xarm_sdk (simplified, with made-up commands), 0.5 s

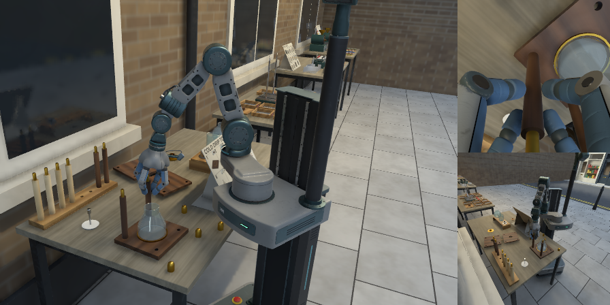R 275 -322 158, 19 -6 -98, 87 48 14, 32, tips 0 -25 157, 26 0 157, 0 26 157, -25 0 157. Base. Camera 868 791 835, -61 -69 -39, -77 64 6
arm.set_servo_cartesian([275.3, -321.9, 157.7, 172.0, 8.0, 117.6])
arm.set_gripper_position(170)
arm.move_thumb(0.0, -25.4, 157.5)
arm.move_index(25.7, 0.0, 157.1)
arm.move_middle(0.0, 25.7, 157.1)
arm.move_ring(-25.5, 0.0, 157.1)
base.move(0.0, 0.0, 0.0)

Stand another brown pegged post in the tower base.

arm.set_servo_cartesian([276.2, -325.3, 248.6, 171.8, 7.3, 115.4])
arm.set_gripper_position(208)
arm.move_thumb(0.0, -29.2, 157.5)
arm.move_index(29.5, 0.0, 157.1)
arm.move_middle(0.0, 29.6, 157.1)
arm.move_ring(-29.4, 0.0, 157.1)
base.move(0.2, 0.0, 0.0)
